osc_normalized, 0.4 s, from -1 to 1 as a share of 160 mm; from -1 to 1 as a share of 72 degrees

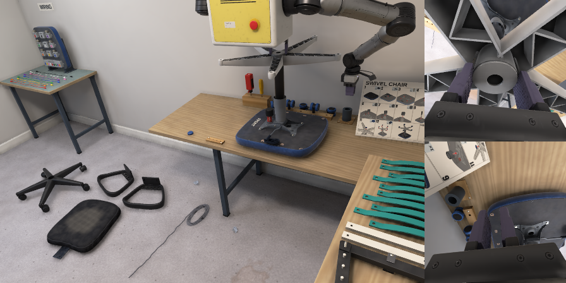R 396 -330 898, -1 0 -100, -100 -2 1, 18. L 265 1 1137, -2 -1 -100, 31 -95 0, 65. Base. Camera -1225 -672 1640, 67 53 -52, 55 -82 -14

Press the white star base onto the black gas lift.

[0.000, 0.000, 0.000, 0.000, 0.000, 0.000, 0.62, 0.003, 0.001, -0.064, 0.000, 0.000, 0.000, -0.17, 0.000, 0.000, 0.000]
